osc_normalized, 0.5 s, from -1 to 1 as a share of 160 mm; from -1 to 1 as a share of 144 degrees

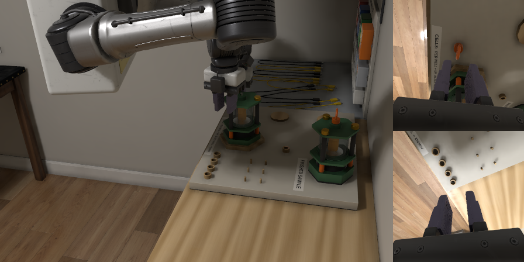R 347 -75 225, 0 0 -100, 88 -48 0, 25. L 387 202 119, 0 0 -100, 97 -24 0, 24. Base. Camera 339 -1117 728, -6 87 -48, 100 4 -6

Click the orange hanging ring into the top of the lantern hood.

[-0.014, -0.102, -0.059, 0.003, 0.000, 0.053, 0.47, -0.002, -0.006, -0.149, 0.000, 0.000, 0.000, 0.49, 0.000, 0.000, 0.000]
